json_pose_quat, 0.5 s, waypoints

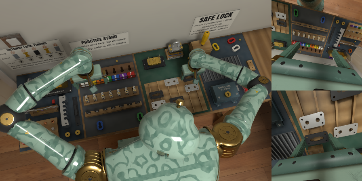R 468 -300 37, 0 -2 -100, 0 100 -2, 75. L 418 202 301, 0 -1 -100, 0 100 -1, 110. Base. Camera -12 98 1258, 35 -7 -93, -21 -98 0
{"right": {"position": [0.468, -0.300, 0.037], "rotation": [0.002, 0.001, 1.000, -0.008], "gripper": 0.075}, "left": {"position": [0.418, 0.202, 0.301], "rotation": [0.002, 0.001, 1.000, -0.005], "gripper": 0.110}, "base": [0.000, 0.000, 0.000]}

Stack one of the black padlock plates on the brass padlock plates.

{"right": {"position": [0.495, -0.267, 0.115], "rotation": [0.002, 0.000, 1.000, -0.005], "gripper": 0.066}, "left": {"position": [0.418, 0.203, 0.301], "rotation": [-0.001, 0.000, 1.000, 0.000]}, "base": [0.000, 0.000, 0.001]}
